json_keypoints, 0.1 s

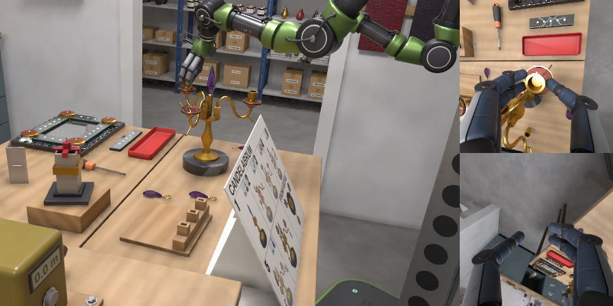R 565 -139 315, 41 2 -91, -80 49 -35, 38, tips 0 -28 146, 12 27 146, -12 27 146. L 689 323 256, 20 31 -93, 40 -89 -21, 29, tips 0 23 145, 12 -23 147, -12 -23 147. Base. Camera -289 1292 602, 58 -72 -39, -75 -65 9
{"right": {"points": [516.4, -140.8, 424.6, 588.2, -153.1, 324.9, 542.0, -124.5, 304.9], "thumb": [0.0, -28.1, 145.5], "index": [11.5, 27.2, 146.1], "middle": [-11.5, 26.7, 146.3]}, "left": {"points": [664.9, 285.3, 367.0, 698.9, 301.1, 250.4, 679.4, 344.6, 260.8], "thumb": [0.0, 23.1, 145.1], "index": [11.5, -22.8, 146.6], "middle": [-11.5, -22.6, 146.6]}, "base": [0.0, 0.0, 0.000]}

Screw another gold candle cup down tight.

{"right": {"points": [516.4, -140.9, 424.5, 588.0, -153.0, 324.8, 542.1, -124.6, 304.9], "thumb": [0.0, -27.3, 145.5], "index": [11.5, 27.3, 146.1], "middle": [-11.5, 26.8, 146.2]}, "left": {"points": [690.5, 275.8, 366.2, 711.5, 310.2, 250.4, 670.2, 335.5, 261.1], "thumb": [0.0, 23.3, 145.0], "index": [11.5, -22.7, 146.5], "middle": [-11.5, -23.3, 146.6]}, "base": [0.0, 0.1, 0.000]}
